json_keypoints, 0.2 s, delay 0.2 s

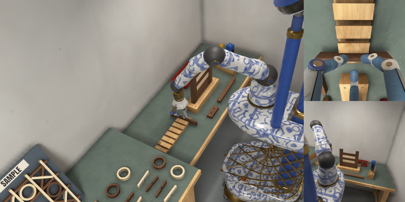R 464 199 70, 1 -7 -100, 86 -50 4, 30, tips 0 -23 146, 20 11 146, -20 12 146. Base. Camera -239 1208 1395, 49 -53 -69, -82 -55 -15
{"arm": {"points": [463.1, 207.5, 190.1, 442.5, 211.2, 69.3, 485.7, 186.1, 71.6], "thumb": [0.0, -22.8, 146.4], "index": [19.7, 11.3, 146.5], "middle": [-20.3, 11.5, 146.3]}, "base": [0.0, 0.0, 0.000]}

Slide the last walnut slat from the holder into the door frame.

{"arm": {"points": [462.8, 206.4, 166.7, 444.1, 209.1, 46.0, 483.7, 186.1, 48.0], "thumb": [0.0, -20.3, 145.9], "index": [16.7, 9.8, 146.0], "middle": [-17.8, 10.0, 145.8]}, "base": [0.1, 0.1, 0.000]}
